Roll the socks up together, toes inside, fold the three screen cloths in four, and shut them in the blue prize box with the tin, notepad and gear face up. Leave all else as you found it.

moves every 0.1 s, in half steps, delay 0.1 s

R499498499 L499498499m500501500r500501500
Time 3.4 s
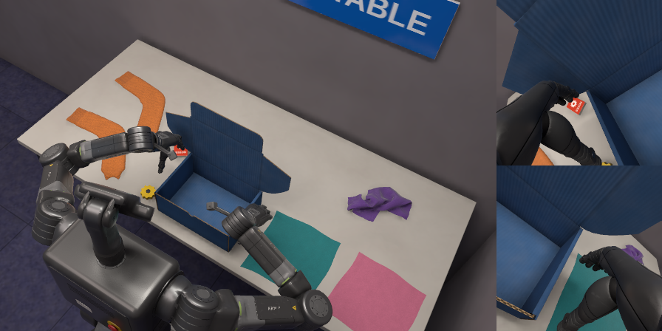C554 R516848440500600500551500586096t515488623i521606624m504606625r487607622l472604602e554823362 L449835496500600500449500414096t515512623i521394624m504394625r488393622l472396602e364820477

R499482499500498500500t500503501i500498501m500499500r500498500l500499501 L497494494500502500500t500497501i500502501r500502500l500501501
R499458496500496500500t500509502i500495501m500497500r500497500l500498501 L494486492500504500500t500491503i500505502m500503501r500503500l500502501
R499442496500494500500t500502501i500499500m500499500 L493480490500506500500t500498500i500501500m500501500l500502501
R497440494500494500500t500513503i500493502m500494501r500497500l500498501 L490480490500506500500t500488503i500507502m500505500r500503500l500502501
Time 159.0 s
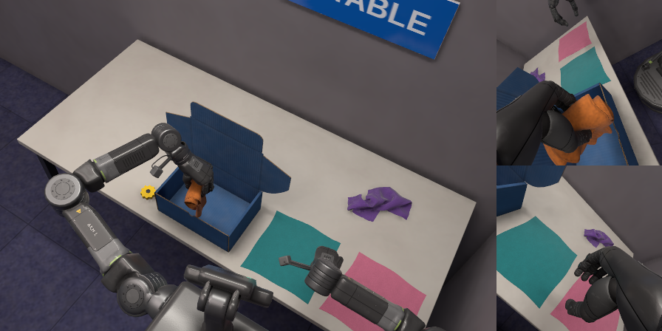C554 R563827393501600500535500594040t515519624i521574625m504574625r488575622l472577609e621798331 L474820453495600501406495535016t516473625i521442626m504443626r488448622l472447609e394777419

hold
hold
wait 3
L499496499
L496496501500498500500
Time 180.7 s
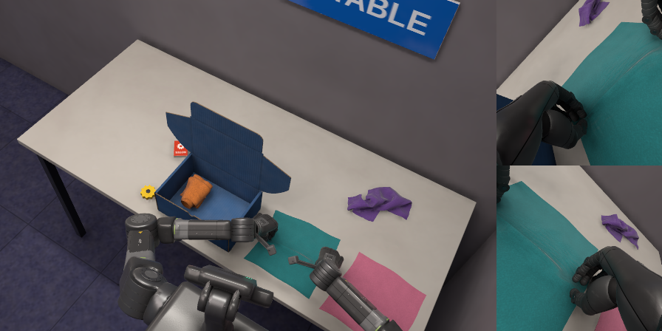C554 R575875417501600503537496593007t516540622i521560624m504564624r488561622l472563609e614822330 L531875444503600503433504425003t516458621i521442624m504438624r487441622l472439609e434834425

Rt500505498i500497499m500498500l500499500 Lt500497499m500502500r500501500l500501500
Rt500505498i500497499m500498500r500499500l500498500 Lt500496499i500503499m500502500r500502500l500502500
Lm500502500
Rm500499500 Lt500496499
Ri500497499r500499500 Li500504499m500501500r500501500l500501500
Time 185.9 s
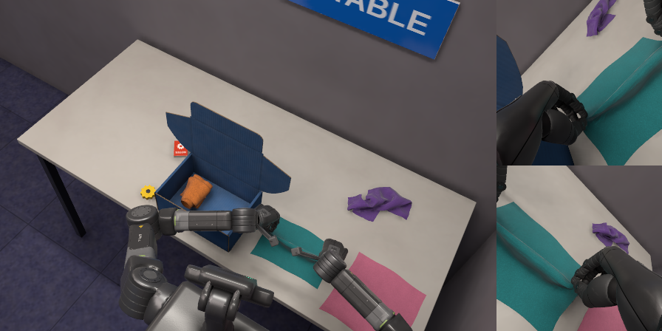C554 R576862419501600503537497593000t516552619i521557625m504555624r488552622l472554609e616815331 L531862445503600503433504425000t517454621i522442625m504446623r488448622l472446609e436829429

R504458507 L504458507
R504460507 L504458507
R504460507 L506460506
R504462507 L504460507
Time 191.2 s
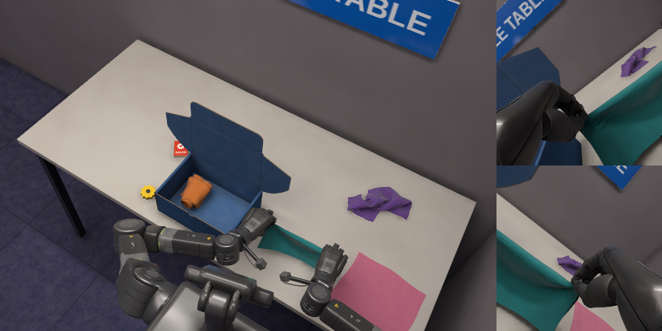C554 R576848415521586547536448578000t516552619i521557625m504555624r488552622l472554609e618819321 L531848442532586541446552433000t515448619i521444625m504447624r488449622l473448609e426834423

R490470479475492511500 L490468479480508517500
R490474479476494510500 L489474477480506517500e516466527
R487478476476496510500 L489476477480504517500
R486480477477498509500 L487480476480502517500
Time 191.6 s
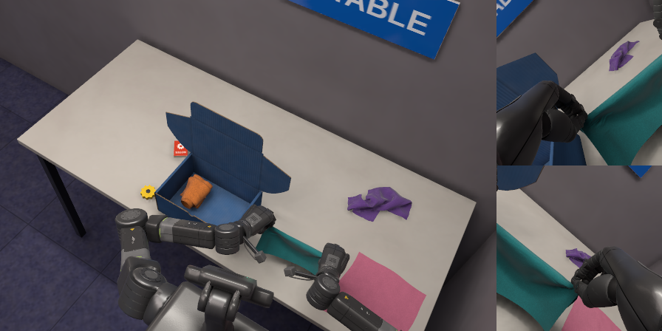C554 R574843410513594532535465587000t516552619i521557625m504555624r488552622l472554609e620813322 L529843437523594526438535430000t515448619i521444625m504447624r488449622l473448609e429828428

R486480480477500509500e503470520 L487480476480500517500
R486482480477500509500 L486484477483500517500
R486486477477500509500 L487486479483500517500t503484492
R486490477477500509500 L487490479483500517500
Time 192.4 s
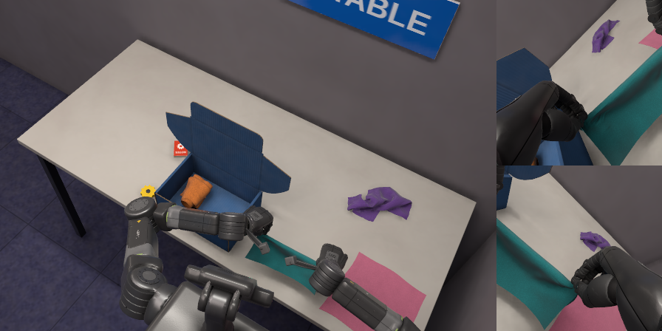C554 R570839403503600508537491593000t516552619i521557625m504555624r488552622l472554609e621806327 L524839429506600507434509426000t515448620i521444625m504446624r488450622l473448609e436823432

hold
L499498499
hold
hold
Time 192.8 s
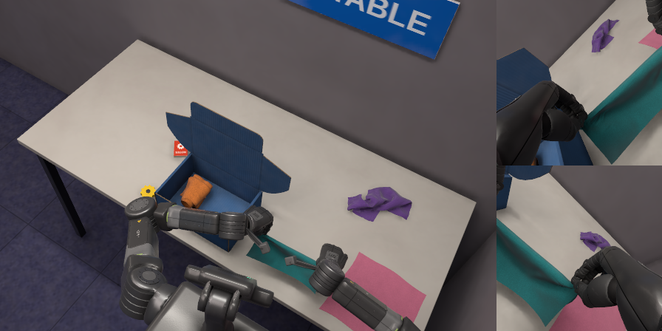C554 R570839403503600508537491593000t516552619i521557625m504555624r488552622l472554609e620806327 L524839429506600507434509426000t515447620i521444625m504446624r488450622l473448609e436823432

hold
hold
hold
hold
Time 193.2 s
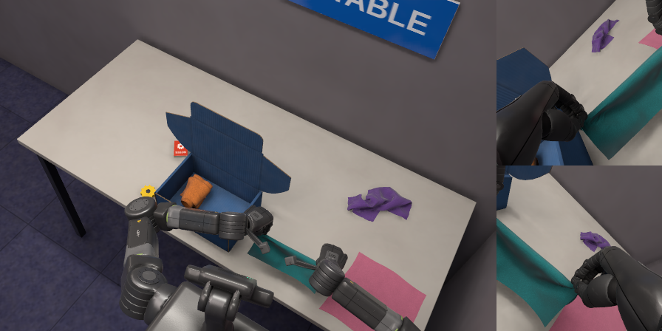C554 R569839403503600508537491593000t516552619i521557625m504555624r488552622l472554609e620806327 L524839429506600507434509426000t515447620i521444625m504446624r488450622l473448609e436823432

hold
hold
hold
hold
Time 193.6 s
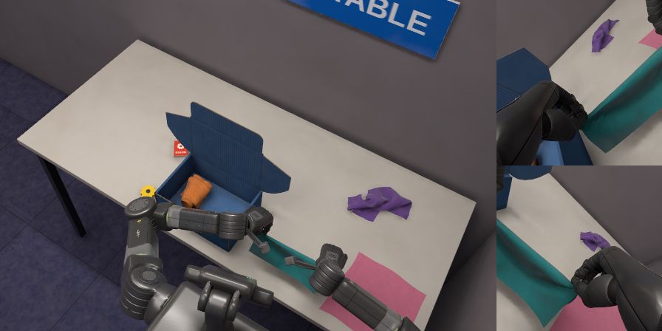C554 R569839403503600508537491593000t516552619i521557625m504555624r488552622l472554609e620806327 L524839429506600507434509426000t515447620i521444625m504446624r488450622l473448609e436823432

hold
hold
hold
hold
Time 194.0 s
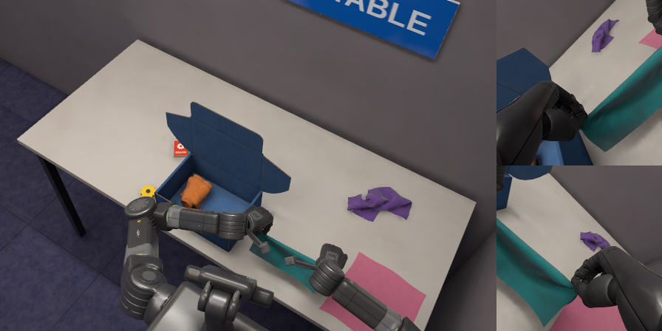C554 R569839403503600508537491593000t516552619i521557625m504555624r488552622l472554609e620806327 L524839429506600507434509426000t515447620i521444625m504446624r488450622l473448609e436823432

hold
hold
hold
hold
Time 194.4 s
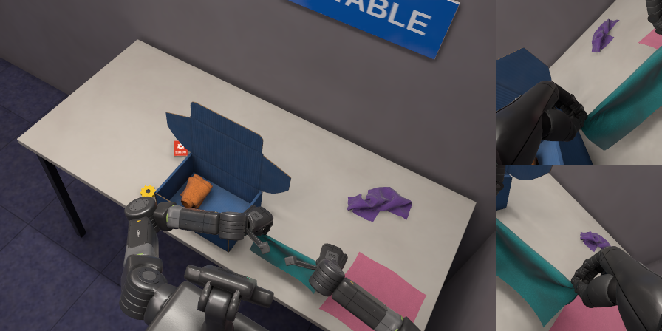C554 R569839403503600508537491593000t516552619i521557625m504555624r488552622l472554609e620806327 L524839429506600507434509426000t515447620i521444625m504446624r488450622l473448609e436823432

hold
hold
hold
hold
R510512496496500501500 L511510494497500503500
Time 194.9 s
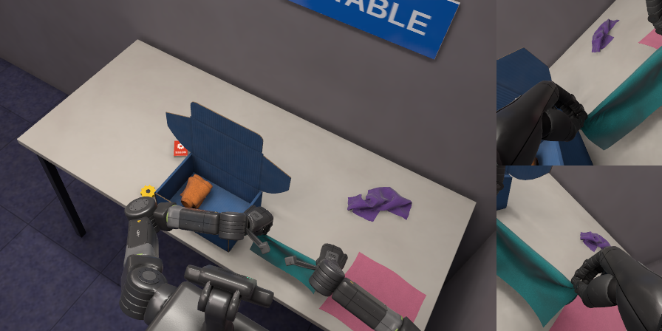C554 R569839403503600508537491593000t516552619i521557625m504555624r488552622l472554609e620806327 L524839429506600507434509426000t515447620i521444625m504446624r488450622l473448609e436823432

R520524494490500504500 L524524493492500506500
R525532497489500506500 L530532496490500507500
R524530507490500504500 L527530504492500508500
R521530518490500504500 L521528518493500507500
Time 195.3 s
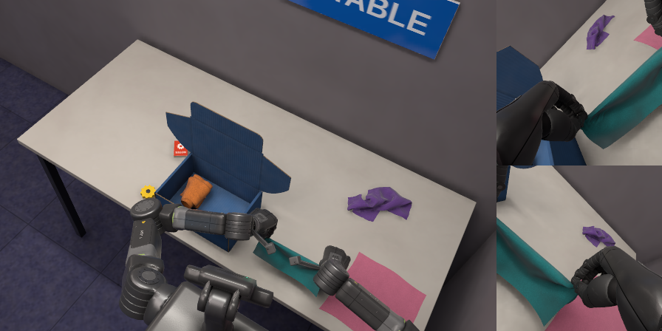C554 R573844402501600502537498593000t516552619i521557625m504555624r488552622l472554609e621808324 L529844428501600502433502425000t515447620i521444625m504446624r488450622l473448609e442826431

R518528530490500504500 L520528531493500507500
R523528540492500503500 L523530540493500507500
R526528545493500501500 L527528544493500504500
R527532544500500500500 L525530542499500499500
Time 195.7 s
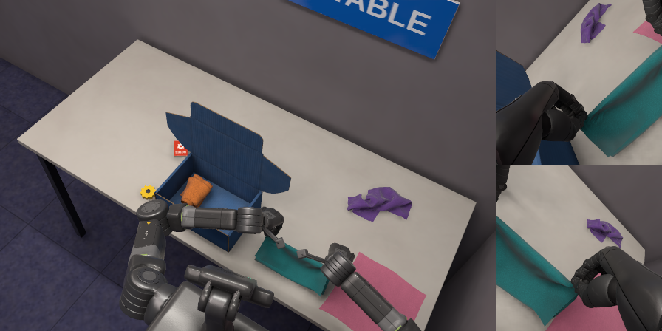C554 R578850409498600495537505593000t516552619i521557625m504555624r488552622l472554609e620810327 L533851435496600496433494426000t515447620i521444625m504446624r488450622l473448609e445826431

R525536540506500497500e494510508 L524534541506500494500
R523538537508500497500 L523540537508500494500
R523536534510500496500 L521538535508500494500
R514524523 L513524521506500494500
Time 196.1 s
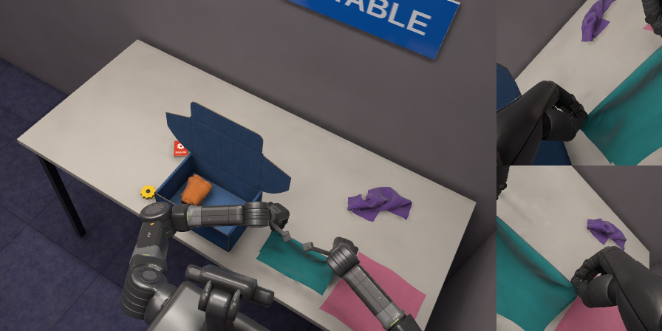C554 R583858418499600498537502593000t516552619i521557625m504555624r488552622l472554609e618813329 L539858444498600499433498426000t515447620i521444625m504446624r488450622l473448609e446829430

L504508507
R499498499
hold
hold
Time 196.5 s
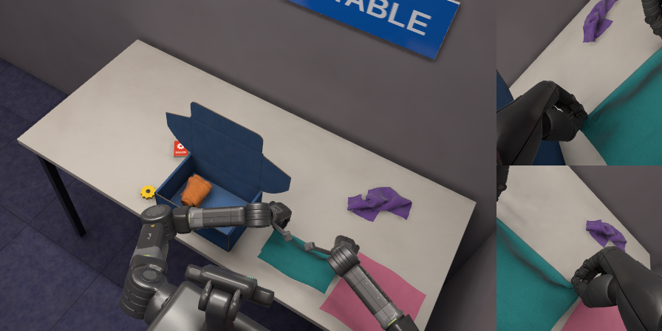C554 R585861420500600500537500593000t516552619i521557625m504555624r488552622l472554609e618813329 L540861446500600500433500426000t515447620i521444625m504446624r488450622l473448609e446830429

R499496499
R496486493 L496488493
R492476486 L492478486
R489472480 L490470482
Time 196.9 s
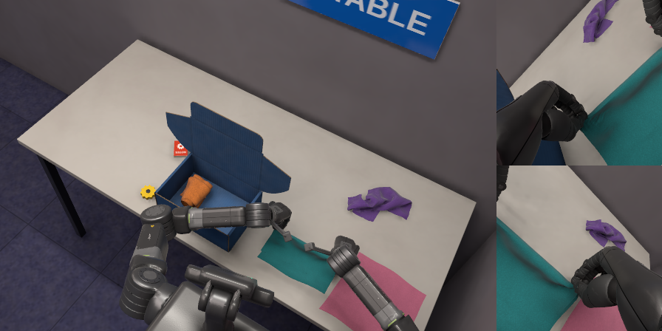C554 R584859419500600500537500593000t516552619i521557625m504555624r488552622l472554609e618813328 L540859445500600500433500426000t515447620i521444625m504446624r488450622l473448609e446829430

R487474479 L489472480e496488507
R487476479 L489478480e496488507
R487480479 L489482480
R487482479 L487482479
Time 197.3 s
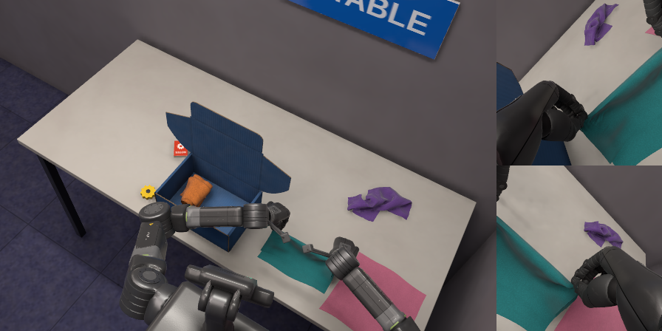C554 R582854415500600500537500593000t516552619i521557625m504555624r488552622l472554609e619811327 L538855441500600501433501426000t515447620i521444625m504446624r488450622l473448609e445827431

R486484477 L486482477
R484486476 L484486476
R483488475 L484488473
R483490475 L483490475
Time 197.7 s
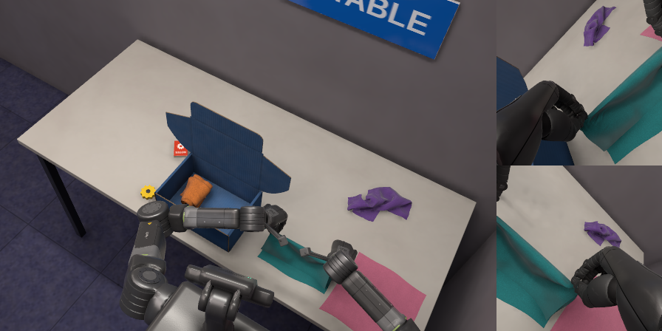C554 R579852410500600500537500593000t516552619i521557625m504555624r488552622l472554609e620811325 L535852437500600501433501426000t515447620i521444625m504446624r488450622l473448609e443827431

R484492476 L484492476
R489494483 L489494483
hold
hold
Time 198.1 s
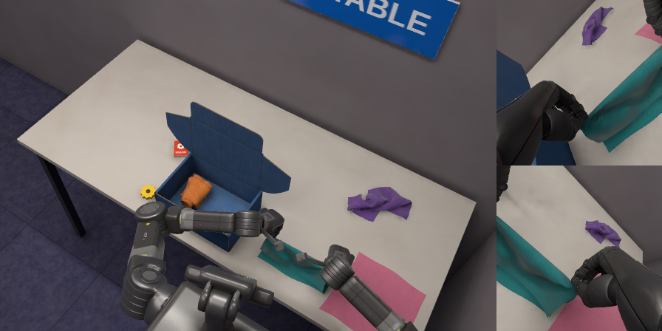C554 R577850406500600500537500593000t516552619i521557625m504555624r488552622l472554609e620811324 L533851433500600501433501426000t515447620i521444625m504446624r488450622l473448609e442828430

hold
hold
hold
hold
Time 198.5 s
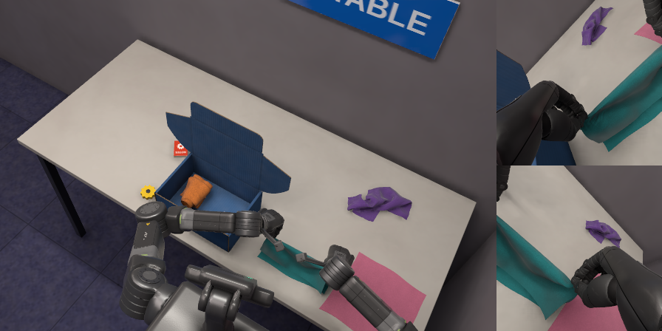C554 R577851407500600500537500593000t516552619i521557625m504555624r488552622l472554609e620811324 L533851433500600500433500426000t515447620i521444625m504446624r488450622l473448609e442827430

hold
hold
R494500492 L493500490
R490500484 L490502482
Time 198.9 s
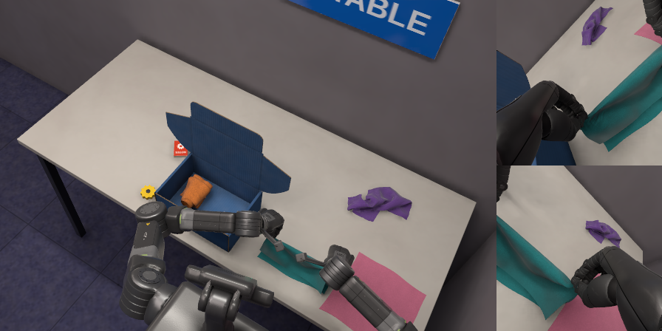C554 R577851406500600500537500593000t516552619i521557625m504555624r488552622l472554609e620811324 L532851432500600500433501426000t515447620i521444625m504446624r488450622l473448609e442828430

R492502486 L489504483
R496504493 L493504490
R503508506499500501500e500496503 L501508504497500503500
R510512516494500503500 L510512516496500504500
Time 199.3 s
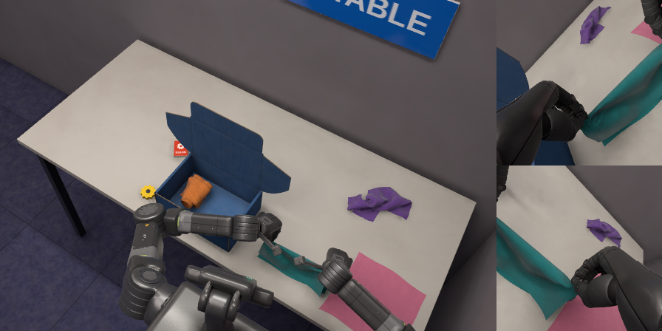C554 R576852405500600500537500593000t516552619i521557625m504555624r488552622l472554609e621811323 L531852431500600500433500426000t515447620i521444625m504446624r488450622l473448609e441828430

R514516525492500503500 L516514524496500504500
R518518530 L518518530496500504500
R517522531496500501500 L518522533
R517526528 L517526528
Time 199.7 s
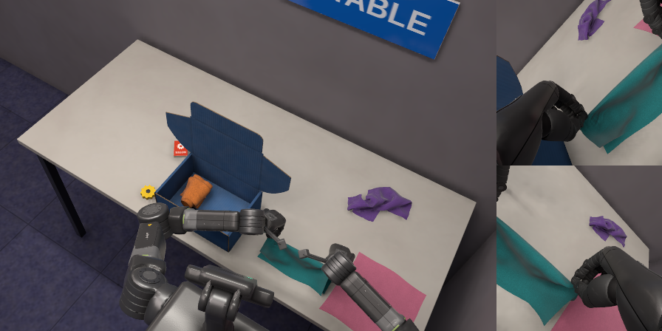C554 R579856411498600495537505593000t516552619i521557625m504555624r488552622l472554609e619811327 L535856437496600497433495426000t515447620i521444625m504446624r488450622l473448609e444829430

R516530524 L516530524
R514532523503500500500 L514532523
R511530520504500499500 L511530520
R510528516504500499500 L509528517503500497500
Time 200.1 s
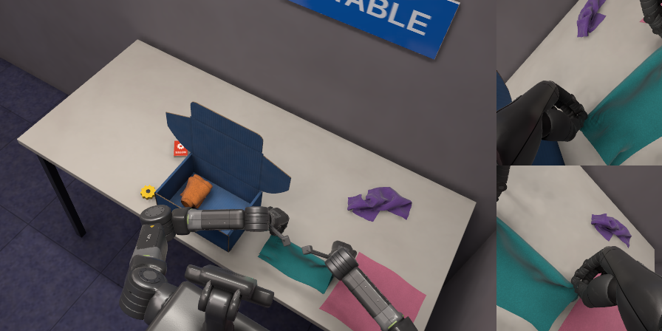C554 R583863416498600495537505593000t516552619i521557625m504555624r488552622l472554609e618814328 L538863442496600497433495426000t515447620i521444625m504446624r488450622l473448609e446831429

R508528511506500497500 L507528513504500496500
R507528510506500497500 L504528510504500496500
R504526507506500497500 L504526507504500496500
R503522506 L503524506504500496500
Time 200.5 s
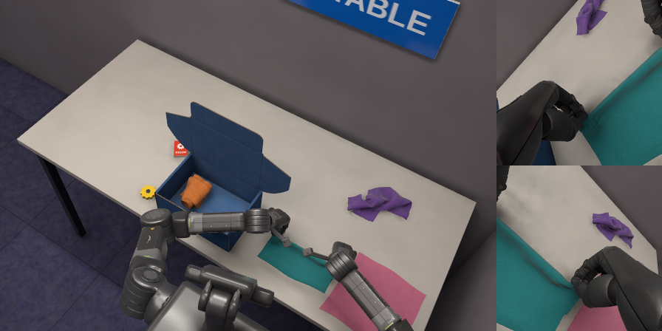C554 R584869418500600499537501593000t516552619i521557625m504555624r488552622l472554609e617818328 L540869444499600499433499426000t515447620i521444625m504446624r488450622l473448609e445833427

R500514503504500499500 L501516501e496502499
hold
hold
hold
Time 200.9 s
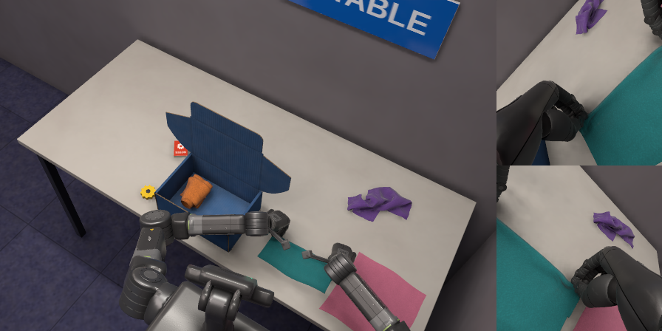C554 R584871419500600500537500593000t516552619i521557625m504555624r488552622l472554609e616819327 L540871445500600500433500426000t515447620i521444625m504446624r488450622l473448609e444833427

R501498501t502516492i499483493 L500498503t503485492
R501498504t501506496i499490495m500499499r500504500l500504500 L501498504t502494497i499511496m500501499r500495500l499496500
R501496504t499488503i499502499m500507501r500511500l500509500e501492507 L503494503t501513503i500498499m500492501r499486501l499493500
R500492500t499484505i499501500m500503501r500506500l500506500 L500492500t500515504i500499499m500496501r500493500l500495500
R500486497t499477505i499506500m500508501r500508500l500507500 L499486499t500523505i500494500m500491501r500492499l500493500
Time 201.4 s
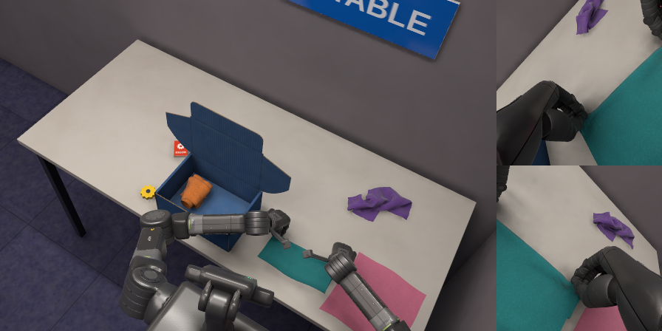C554 R585871420500600500537499593000t516548620i521558625m504559624r488559622l472560609e617818328 L541871446500600500433500426000t515452620i522443625m504442625r487441622l472443609e445833427

R497476497t500487503i500503501m500502501r500502500l500503500 L497478497t500512503i500497501m500498501r500499499
R497464497t500489500i500508500m500507500r500507500l500508500 L497466497t500511501i500493500m500493500r500493500l500493500
R497454497t500498500i500502500m500502500r500502500l500503500 L497454497t500502500i499498500m500498500r500498500
R497444494t500494500i500507500m500506500r500506500l500507500 L496442496t500506500i500493500m500493500r500493500l500492500
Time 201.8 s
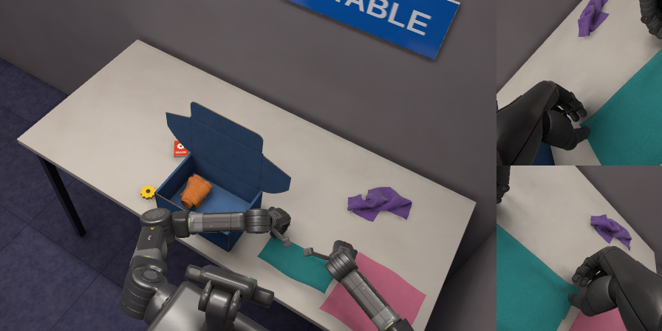C554 R585866419500600501537499593021t515529624i521564625m504565625r488565622l472567609e618815328 L540866445500600500433500426019t515470625i521437625m504436625r487436622l472436609e445831429

R497440494t500491500i500509500m500509500r500509500l500509500 L497440494t500510500i500489500m500490500r500490500l500489500
R496458496 L499458496l500490500
R499480499i500505500 L499482496
R499496499 L499496499
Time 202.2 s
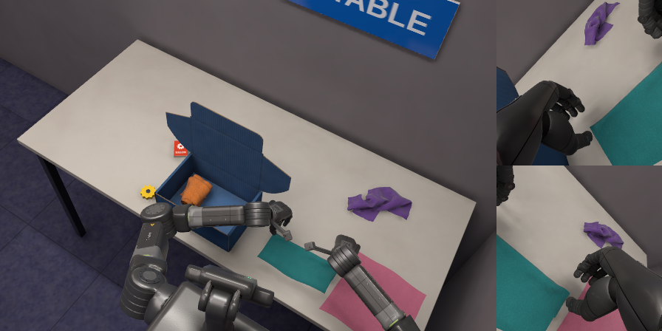C554 R584856419500600501537499593038t515520624i521573625m504574625r488574622l472576609e618812329 L540857445500600500433501426038t515479624i521426625m504426625r487426622l472424609e446828430

hold
hold
R508488486500504500500 L504492490500510500500
R517478475500506500500 L508486483500522500500r500499500
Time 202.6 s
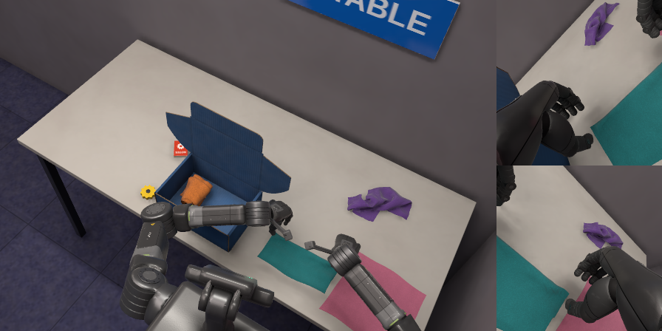C554 R585856419500600500537500593040t515519624i521574625m504574625r488575622l472577609e619812328 L540856445500600500433500426040t515481624i521425625m504426625r487426622l472423609e447828430

R524472470500506500500 L511484477501528499500
R523474472500504500500 L510486479501528499500
R521474473500506500500e513478473 L510490479500528500500
R518476473500506500500 L511492480500528500500
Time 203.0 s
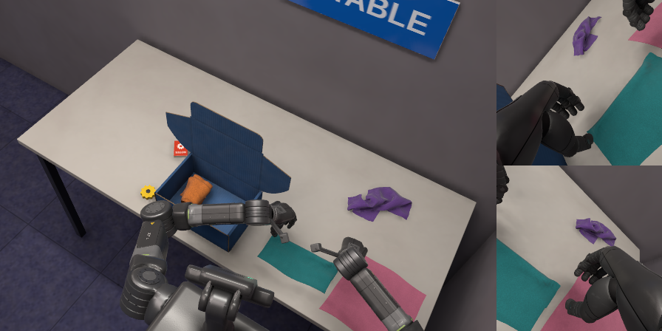C554 R589851413500600501541500591040t515519624i521574625m504574625r488575622l472577609e622809322 L542854440501600501420501440041t515481624i521425625m504426625r487425622l472423609e446826431

R517476475500506500500 L511494480500528500500
R517476475499506501500 L511494480500528500500t500501500m500499500l500499500
R516476476500506500500 L513494482499528499500
R514476477500506500500 L513496482499530499500
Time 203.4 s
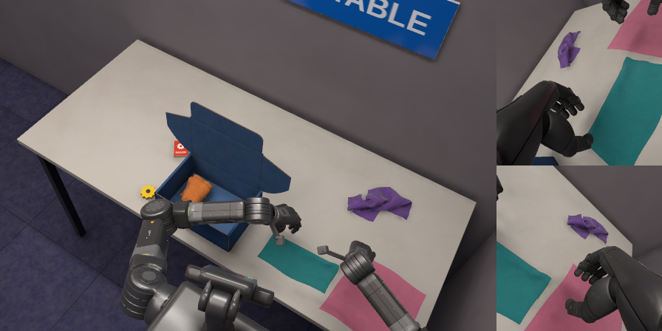C554 R593847408500600500545500589040t515519624i521574625m504574625r488575622l472577609e623806317 L545853437500600501409501458041t515481624i521425625m504425625r487425622l472423609e447825432

R513478479 L510498482500530497500
R513478482500504500500 L510498482501528499500
R510478482499504499500 L511500483500528500500
R506478483499504499500 L511500483500530500500e508490506
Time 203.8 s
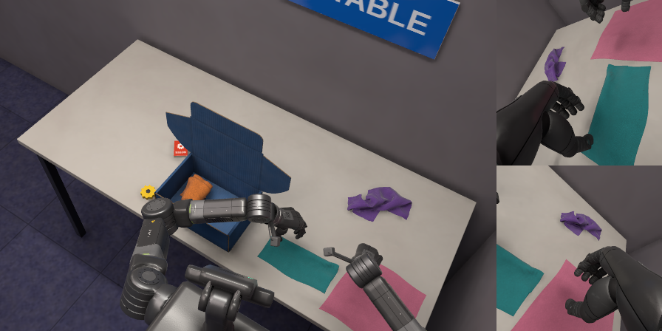C554 R596843404500600501548500588040t515519624i521574625m504574625r488575622l472577609e625803313 L548853433501600501403501477042t515482624i521425625m504425625r487425622l472422609e448824432

R507480484 L511504483500532500500
R510480484500502500500 L513508484499532499500
R507480484 L513512484499530499500
R507482484500502500500 L511514483500530500500
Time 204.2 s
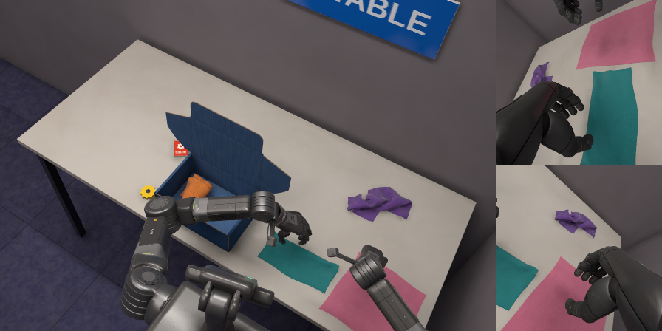C554 R598839401500600500549500587040t515519624i521574625m504574625r488575622l472577609e625802310 L551854430501600500400501500042t515482624i521425625m504425625r487425622l472422609e450824433

R507482484 L510518484500530500500
R506482486500502500500 L513522484499532499500
R504482487500502500500 L513526484499532499500
R503482489500502500500 L510526484501532499500
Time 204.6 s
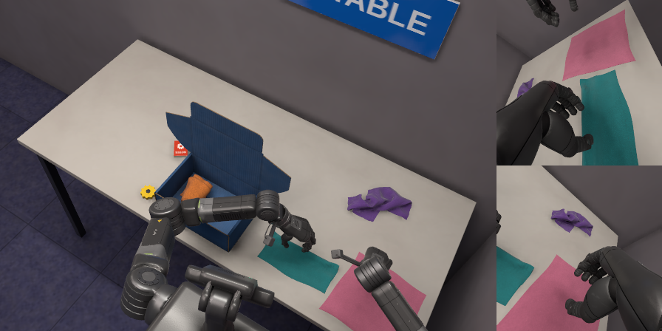C554 R600836398500600500550500586040t515519624i521574625m504574625r488575622l472577609e626800308 L554859427501600499402502522042t515482624i521425625m504425625r487425622l472422609e454825432

R503484489500502500500 L510528484501530499500
R500484489500502500500 L511530486500530500500
R500484492500502500500 L511532486500530500500
R500484492500502500500 L510530487500530500500
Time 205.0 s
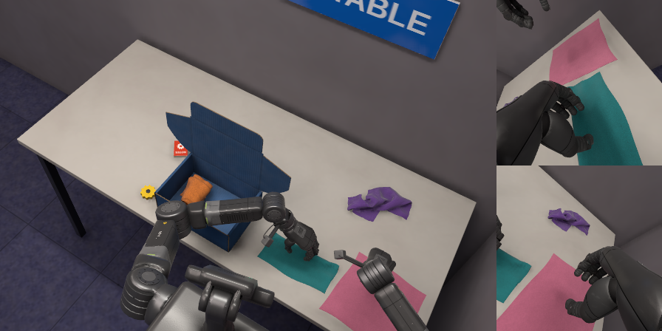C554 R601833396500600500552500586040t515519624i521574625m504574625r488575622l472577609e626799306 L557865424501600499410502543042t515482624i521425625m504425625r487425622l472422609e459827430

R500490494500502500500 L507520490500520500500
hold
hold
hold
